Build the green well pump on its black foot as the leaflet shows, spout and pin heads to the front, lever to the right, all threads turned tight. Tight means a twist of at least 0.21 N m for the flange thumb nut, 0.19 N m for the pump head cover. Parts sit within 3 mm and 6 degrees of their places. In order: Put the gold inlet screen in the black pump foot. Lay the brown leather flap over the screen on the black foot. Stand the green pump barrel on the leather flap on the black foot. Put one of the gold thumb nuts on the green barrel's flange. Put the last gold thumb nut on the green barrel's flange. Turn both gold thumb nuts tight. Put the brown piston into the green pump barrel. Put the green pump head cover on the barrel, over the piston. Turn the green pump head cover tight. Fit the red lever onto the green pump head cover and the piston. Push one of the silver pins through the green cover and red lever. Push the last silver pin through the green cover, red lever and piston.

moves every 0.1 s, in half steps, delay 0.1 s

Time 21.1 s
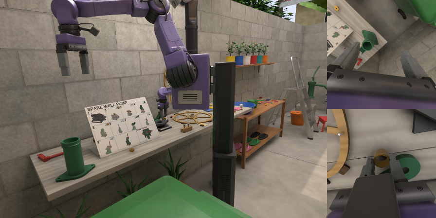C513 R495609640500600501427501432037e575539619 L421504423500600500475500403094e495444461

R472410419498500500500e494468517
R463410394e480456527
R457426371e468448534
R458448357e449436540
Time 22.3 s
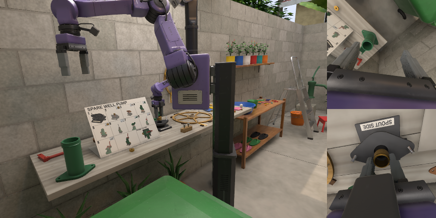C513 R486598599501600500426500432037e557511630 L421504423500600500475500403094e495444461

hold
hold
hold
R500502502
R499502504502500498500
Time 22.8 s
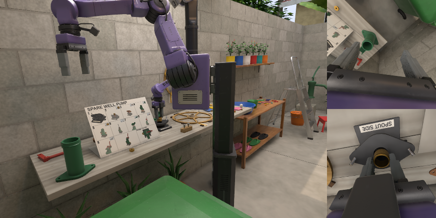C513 R487600598500600499426500433037e556510631 L421504423500600500475500403094e495444461

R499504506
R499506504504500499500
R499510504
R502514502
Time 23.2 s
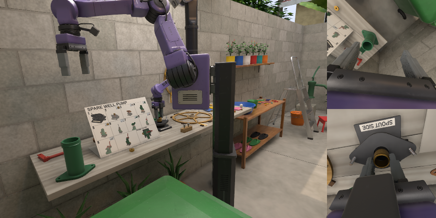C513 R487601599501600501426502433037e553506631 L421505423500600500475500403094e495444461

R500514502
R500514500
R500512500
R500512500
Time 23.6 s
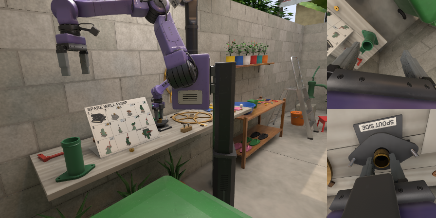C513 R486602599501600502426502433037e550504631 L421504423500600500475500403094e495444461

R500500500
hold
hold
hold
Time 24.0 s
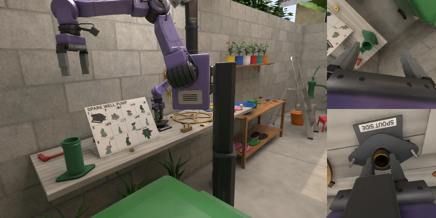C513 R487603599501600501426502433037e550505631 L420505423500600500475500403094e495444461

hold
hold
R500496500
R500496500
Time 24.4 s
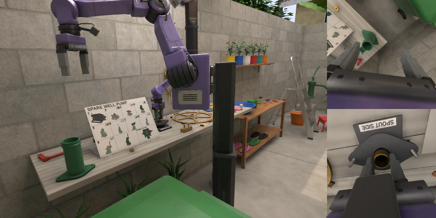C513 R487602599501600502426502433037e550505631 L421504422500600500475500403094e495444461

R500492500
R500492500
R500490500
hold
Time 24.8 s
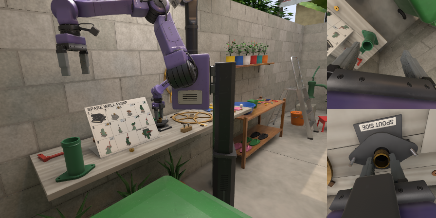C513 R486601599501600502426502433037e551505631 L421504423500600500475500403094e495444461

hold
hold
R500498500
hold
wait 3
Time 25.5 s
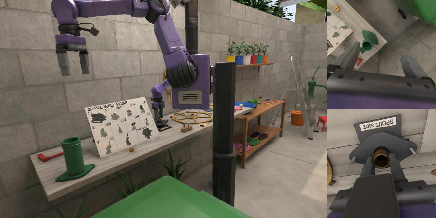C513 R486601599501600501426502433037e552506631 L421504423500600500475500403094e495444461

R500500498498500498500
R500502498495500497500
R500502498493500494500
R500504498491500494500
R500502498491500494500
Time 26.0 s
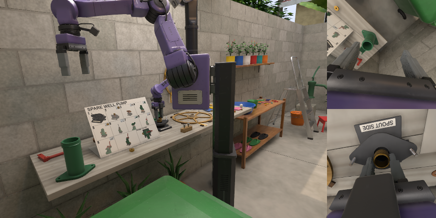C513 R487601599503600498426501432037e551504631 L421504423500600500475500403094e495444461

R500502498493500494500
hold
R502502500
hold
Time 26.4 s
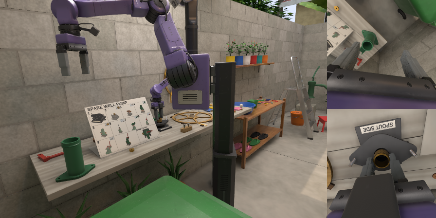C513 R487601599506600495426501432037e549503631 L421504423500600500475500403094e495444461

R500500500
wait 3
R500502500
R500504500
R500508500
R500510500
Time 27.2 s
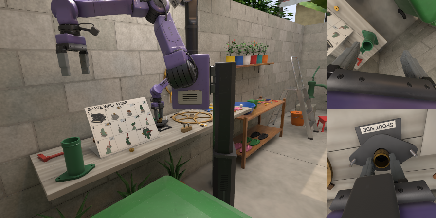C513 R487602599506600495426501432037e548503631 L421504423500600500475500403094e495444461

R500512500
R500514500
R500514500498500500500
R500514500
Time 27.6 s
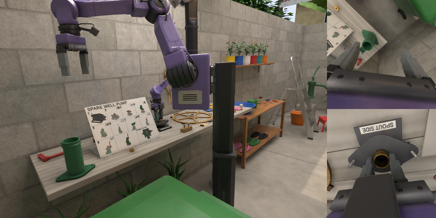C513 R487604599506600495426501432037e546502631 L421504423500600500475500403094e495444461

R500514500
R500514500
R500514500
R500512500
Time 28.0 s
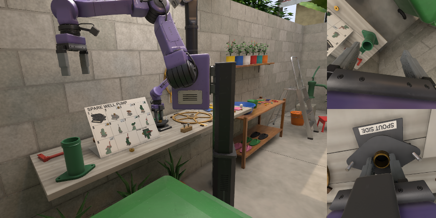C513 R487606599506600494426501432037e544502631 L421504423500600500475500403094e495444461

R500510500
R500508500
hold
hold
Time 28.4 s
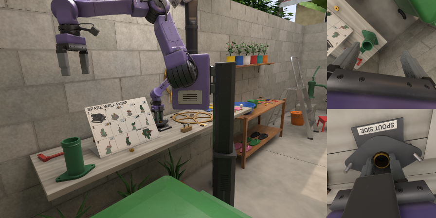C513 R486608599506600494426501432037e543502631 L421504423500600500475500403094e495444461

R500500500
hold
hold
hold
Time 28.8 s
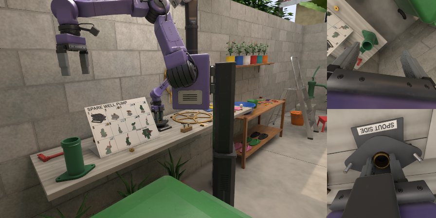C513 R486608599506600494426501432037e543501631 L421505423500600500475500403094e495444461

hold
hold
R502500498500502500513
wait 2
R500500500
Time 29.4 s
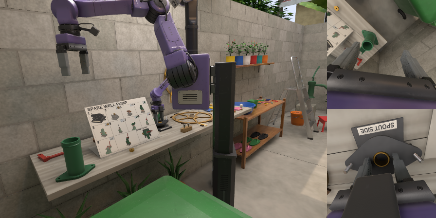C513 R487608599506600494426501433050e543502631 L421504423500600500475500403094e495444461

hold
hold
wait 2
R500490500500502500500
R500480500500506500500
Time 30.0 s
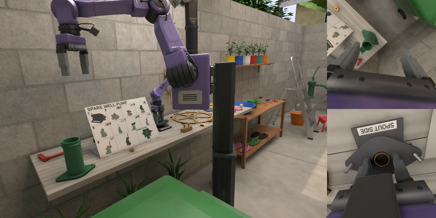C513 R487607599506600494426501433050e544502631 L421504423500600500475500403094e495444461

R498458500500512500500
R496434501502520500500
R494406501502530500500e580562498
R489382496502540500504e589602492
